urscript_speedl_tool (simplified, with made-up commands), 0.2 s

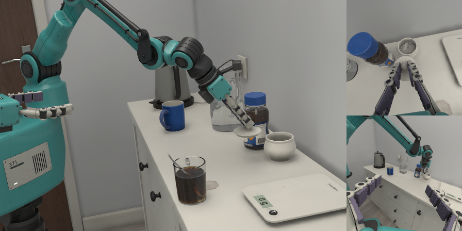R -300 243 996, 68 13 72, 71 12 -69, 116. L 166 383 1161, 57 81 15, 25 0 -97, 18. Camera 1307, -3 29 96, 100 9 0

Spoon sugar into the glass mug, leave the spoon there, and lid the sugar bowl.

right: speedl(in_tool([0.000, 0.000, 0.000, 0.00, 0.00, 0.00]), a=5)
right: rq_move(0)
left: speedl(in_tool([0.159, 0.045, 0.120, -0.21, 0.00, 0.31]), a=5)
left: rq_move(254)
